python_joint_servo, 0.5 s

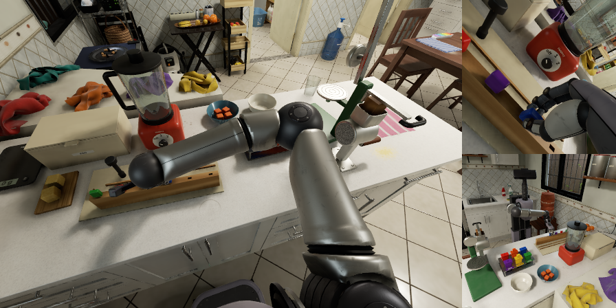R joints 104 17 77 111 -117 -82 101, 459 82 94, 0 1 -100, 100 -6 0, 7, tips 13 30 104, 20 49 105, 6 50 105, -8 34 53. Torso joints 806. Base. Head -16 50. Camera 125 -22 564, 61 -18 -77, -28 -96 0
arm.servo_j([1.820, 0.290, 1.345, 1.929, -2.044, -1.432, 1.770])
arm.gripper.move(0.007)
arm.move_thumb(0.013, 0.030, 0.104)
arm.move_index(0.020, 0.049, 0.105)
arm.move_middle(0.006, 0.050, 0.105)
arm.move_ring(-0.008, 0.034, 0.053)
torso.move(0.806)
base.move(0.000, 0.000, 0.000)
head.move(-0.283, 0.880)

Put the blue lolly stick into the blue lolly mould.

arm.servo_j([1.966, 0.317, 1.496, 1.876, -1.841, -1.527, 1.625])
arm.gripper.move(0.000)
arm.move_thumb(0.015, 0.048, 0.097)
arm.move_index(0.018, 0.040, 0.102)
arm.move_middle(0.005, 0.042, 0.101)
arm.move_ring(-0.008, 0.034, 0.051)
torso.move(0.805)
